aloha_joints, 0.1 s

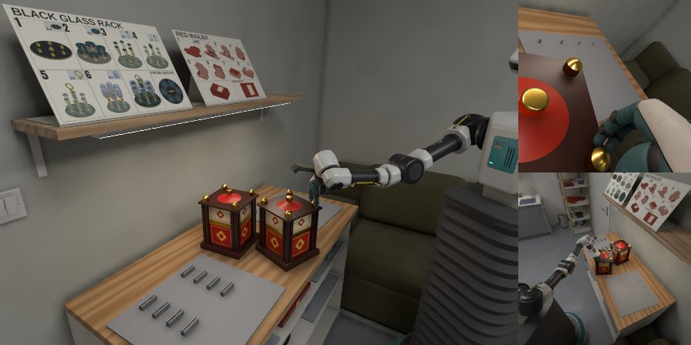R joints 64 -6 33 -38 -110 106, 603 -272 239, -1 0 -100, -33 -94 0, 28, tips 11 26 124, 25 67 125, 6 70 126, -10 43 57, -22 41 52. Torso joints 443. Base. Camera 1091 669 724, -25 -91 -33, -96 27 0
[1.113, -0.109, 0.568, -0.670, -1.920, 1.855, 0.29, 0.011, 0.026, 0.124, 0.025, 0.067, 0.125, 0.006, 0.070, 0.126, -0.010, 0.043, 0.057, -0.022, 0.041, 0.052, 0.443, 0.000, 0.000, 0.000]

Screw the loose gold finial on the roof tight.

[1.063, -0.113, 0.666, -0.700, -1.907, 1.748, 0.30, 0.014, 0.025, 0.124, 0.024, 0.069, 0.125, 0.006, 0.069, 0.126, -0.010, 0.040, 0.062, -0.021, 0.040, 0.057, 0.443, 0.000, 0.000, 0.000]
